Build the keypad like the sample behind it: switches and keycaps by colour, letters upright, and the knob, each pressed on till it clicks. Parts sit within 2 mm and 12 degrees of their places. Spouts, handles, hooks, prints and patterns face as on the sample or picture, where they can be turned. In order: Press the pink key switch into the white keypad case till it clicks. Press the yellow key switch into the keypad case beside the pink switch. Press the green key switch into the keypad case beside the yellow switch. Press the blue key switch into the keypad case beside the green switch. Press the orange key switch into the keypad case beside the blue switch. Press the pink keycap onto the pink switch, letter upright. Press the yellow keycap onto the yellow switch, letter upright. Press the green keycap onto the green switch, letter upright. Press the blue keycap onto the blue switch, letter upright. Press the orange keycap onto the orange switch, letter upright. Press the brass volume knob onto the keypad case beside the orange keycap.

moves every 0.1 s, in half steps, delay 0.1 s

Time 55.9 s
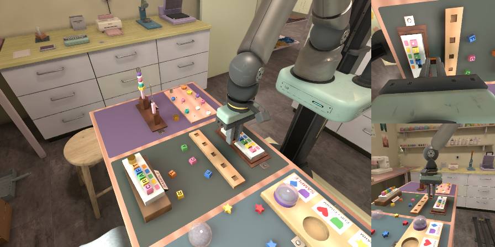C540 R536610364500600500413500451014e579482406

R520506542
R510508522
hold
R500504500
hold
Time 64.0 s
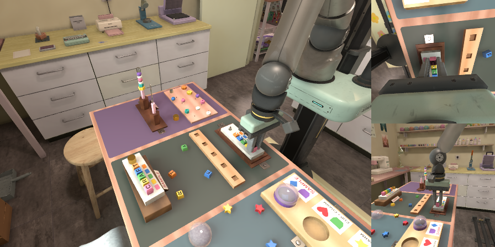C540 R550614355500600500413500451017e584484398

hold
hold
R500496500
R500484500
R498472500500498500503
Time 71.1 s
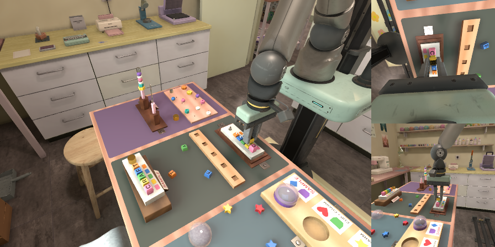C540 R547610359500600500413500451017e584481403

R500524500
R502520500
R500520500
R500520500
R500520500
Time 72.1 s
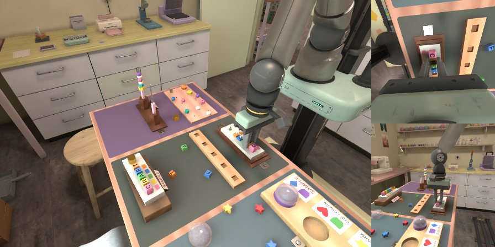C540 R547614359500600500413500451017e582483401

R500500500
hold
hold
R500496500
R500484500
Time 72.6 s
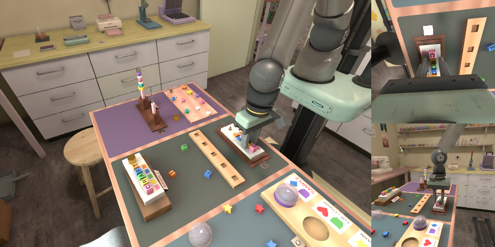C540 R547614359500600500413500451027e582483401

R496470500500500500503
R478476502500502500500
R454488504500504500500
R430496504500504500500
R416498506500504500500
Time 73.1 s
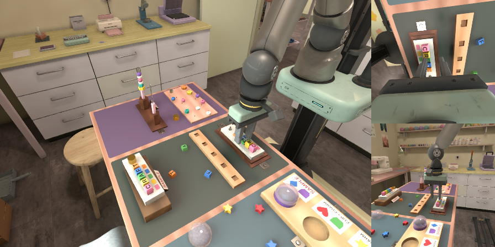C540 R540609360500600500412500453030e582482403

R410502506500504500500
R410504506500504500500
R410508506500504500500
R410512506500504500500
R410516506500504500500
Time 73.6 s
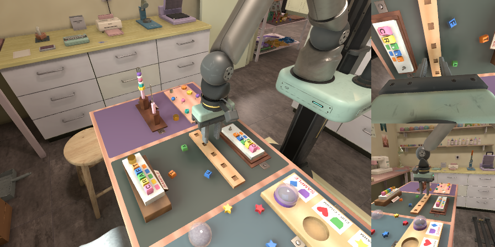C540 R513611361501600500410501457030e566494404

R414520506500506502500e458548492
R434526504e466544490
R458528502500504502500e474536494
R478520502498506500500e486522496
R492508500498506500500e496508496
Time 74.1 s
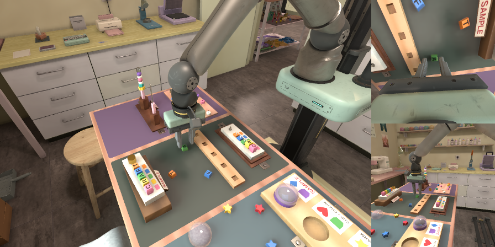C540 R497617362500600500408500460030e558504403

R500502500e500500498
hold
hold
hold
R500512500502502500500
R500524500502504500500
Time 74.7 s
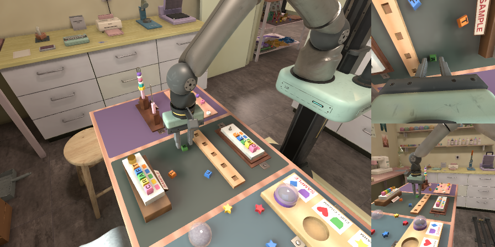C540 R497617362500600500407500462030e558504402

R502524500500504500500
R502514500
R500506500
hold
hold
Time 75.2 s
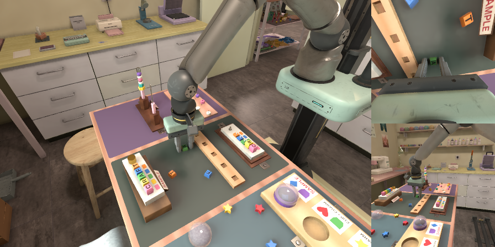C540 R497622362500600500407500464030e557507401

R500500500500500500470
hold
hold
hold
R500498500500498500500
R500486500500492500500
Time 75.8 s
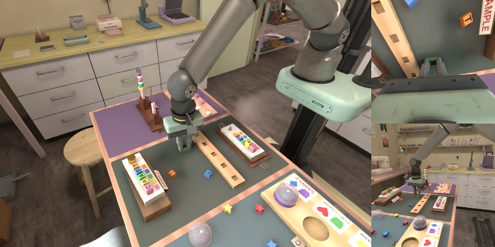C540 R497622362500600500407500464017e557507401

R504474500500486500500
R522464500500490500500
R544460500500496500500
R566462500500498500500
R580470502500498500500
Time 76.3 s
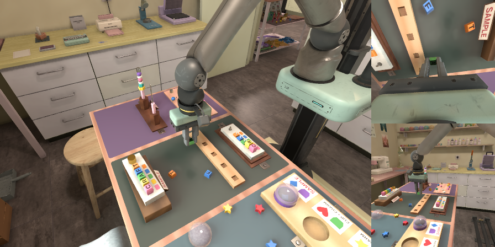C540 R506612362500600500410500457017e563497404

R586478502500496500500
R586484500
R584488500502498498500
R586492500
R586496500500498500500
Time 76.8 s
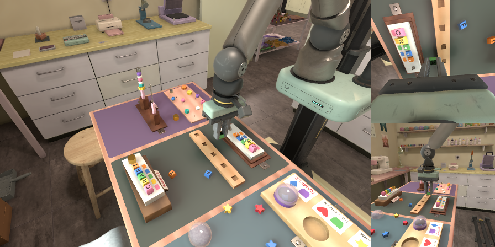C540 R530608363500600500411500455017e577484405

R582500500500496500500
R564504500
R540506502500498498500
R520506502500496498500
R506506500500494500500
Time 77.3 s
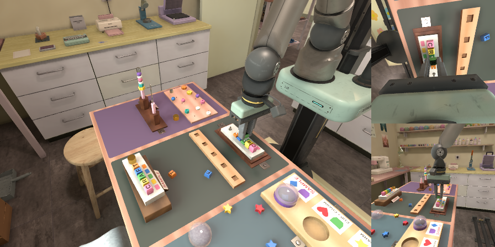C540 R545609363500600500412500453017e583480405

hold
hold
hold
R500512500
R500522502
R500522502500498500500
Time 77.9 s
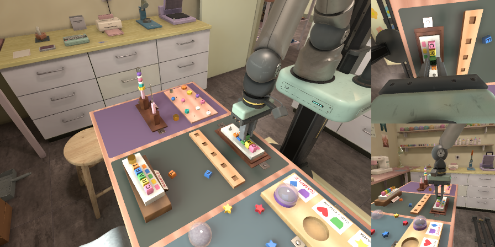C540 R545610363500600500413500451017e583481404

R498518500
R498520500
R500520500
R500520500
hold
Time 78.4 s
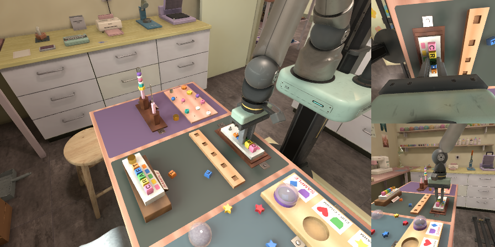C540 R545614363499600500413500450017e581483403

hold
R500510500
R500502500500500500510
R500500500
hold
hold
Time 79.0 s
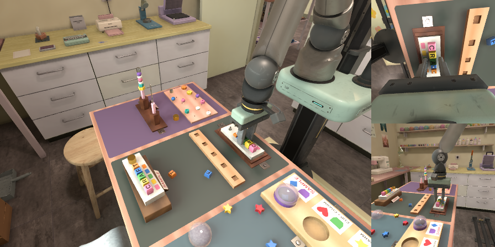C540 R545614363500600500413500450027e581483403

R500496500
R500484500
R496472498500500500503
R482476486500492500500
R464488470500484500500
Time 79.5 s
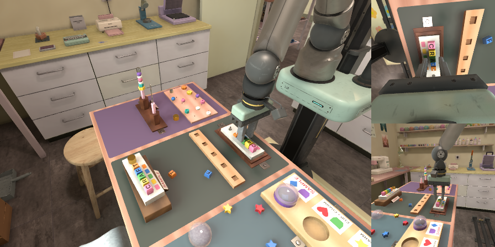C540 R544610363499600500414499449030e582481404

R448496454500482498500
R436500444500480500500
R432506440500480500500
R432508440500480500500
R430514442500478500500
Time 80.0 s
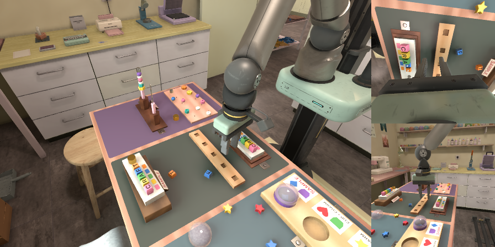C540 R528610349500600500425501434030e573489400

R434520444498478500500
R450528454498482502500e472556470
R466532470500484502500
R484524484500488502500
R494512496498492500500
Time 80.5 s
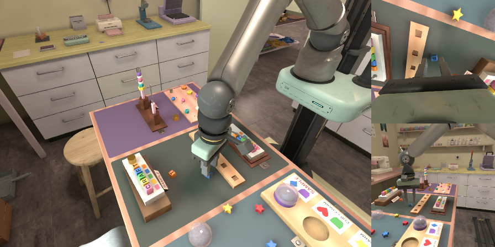C540 R514617337500600501438501422030e564505392

hold
hold
hold
hold
R500512502
R502524502
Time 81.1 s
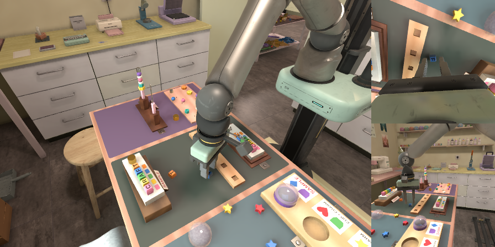C540 R514617336500600500440500420030e563507392

R502522500
R500514500
R500506500
R500502500
hold
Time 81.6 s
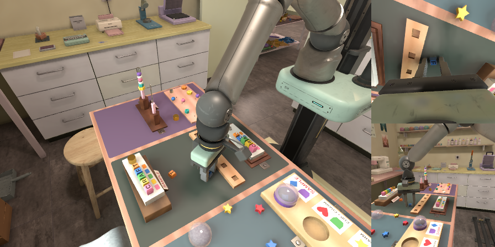C540 R514622337500600500439500420030e562509392

R500500500500500502470
hold
hold
hold
R500498500502502500500
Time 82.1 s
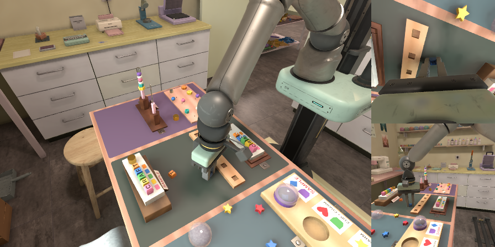C540 R514622337499600500439499420017e562508391

R500486500500508500500
R502472502500514500500
R516460518500516500500
R534456534500516498500
R548460554500516498500
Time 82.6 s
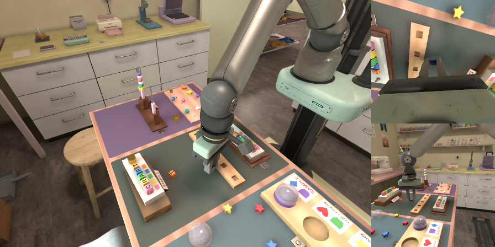C540 R517615339499600500432500427017e565504393

R558470564500518500500
R562478568500518500500
R564484568502516498500
R564492568502516498500
R560498566500516500500
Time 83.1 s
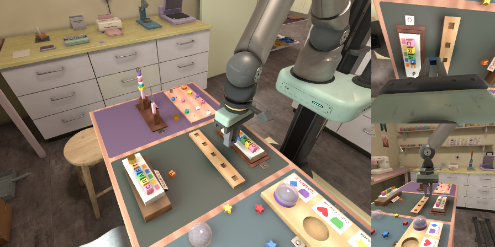C540 R535608359500600500420500441017e578484405

R546502552500516500500
R532506534502514498500
R516508516502510498500
R504506504500508500500
hold
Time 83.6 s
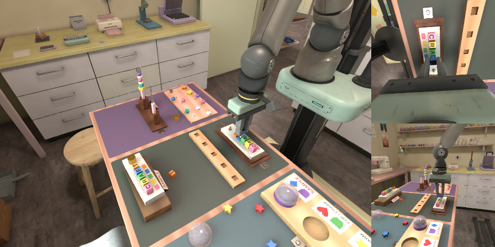C540 R543609367500600500413500451017e582480408

hold
hold
R500512500
R500522500
R500524500
R500520500
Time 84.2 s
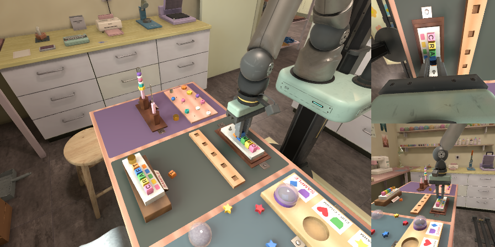C540 R543612367500600500413500451017e581481407

R500518500
R500520500
R500520500
hold
hold
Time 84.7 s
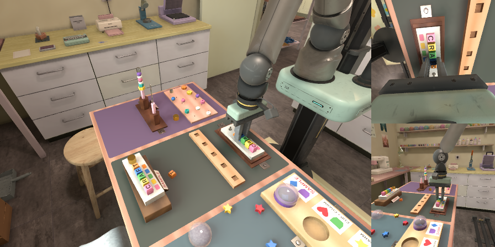C540 R542614367500600500413500451017e579482405

R500510500
R500502500500502500510
R500500500
R500498500500500500500
hold
R500496500
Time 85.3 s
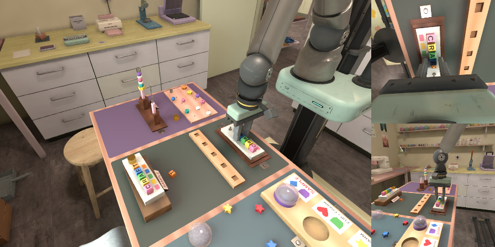C540 R543614367500600500412500452027e580482405

R500484500
R496472498500500500497
R478476488500496500500
R458490476500492500500
R438498466500492500500
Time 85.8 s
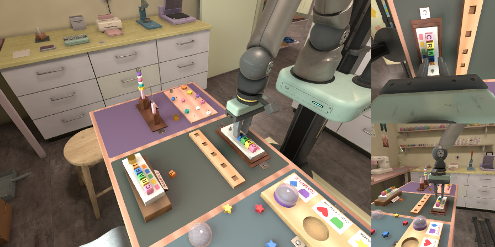C540 R541610366500600500413500450024e581481407

R424496458500492500500e462536478
R418498454500490500500e460542476
R418502454500490500500e456548476
R418504456500492500500
R418506454500490500500
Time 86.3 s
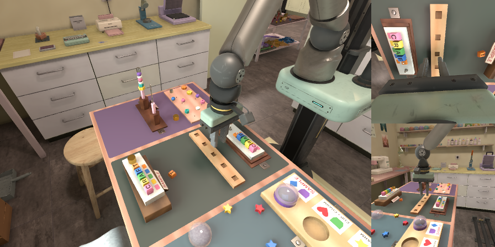C540 R520609355500600500418500443024e570491402

R420510454498490502500
R420514456498492502500
R418516456500492500500
R420518456500490500500
R438522464498492502500
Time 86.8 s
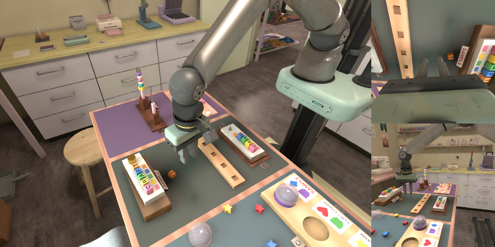C540 R496613341501600501424501435024e555517393

R460522476498492502500
R480516488500492502500
R494510496500494502500
hold
R500502500
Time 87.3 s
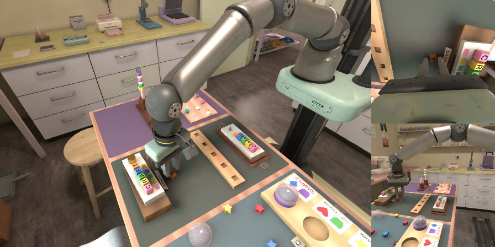C540 R488617337500600500428500430024e553525391

hold
hold
R500512500500498500500
R500524500
R500524500
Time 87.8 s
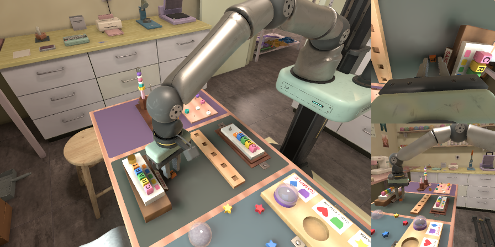C540 R488619337500600500429500430024e552526391

R500514502
R500506500
hold
R500500500
R500500500500500500476
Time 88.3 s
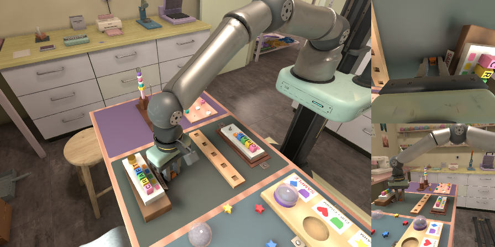C540 R488622337500600500429500430024e552528390

hold
R500500500
hold
R500498500
R500486500500508500500
R504472502500514500500
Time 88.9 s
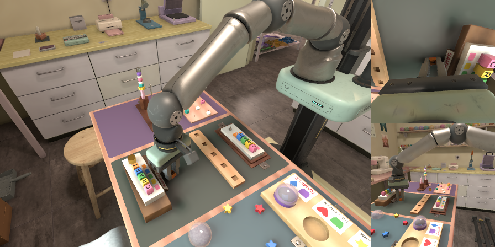C540 R488621337500600500428500430017e552528391

R520466514500512500500
R540466526500508500500
R560466540500506500500
R572470548500506498500
R576476552500508498500
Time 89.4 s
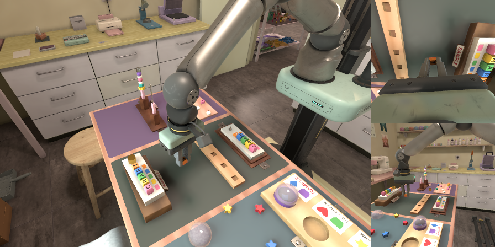C540 R498612344499600500422499437017e557512395

R578482552500508498500
R580486552502506498500
R578490552502506500500
R578494552500506500500
R578496552500506498500
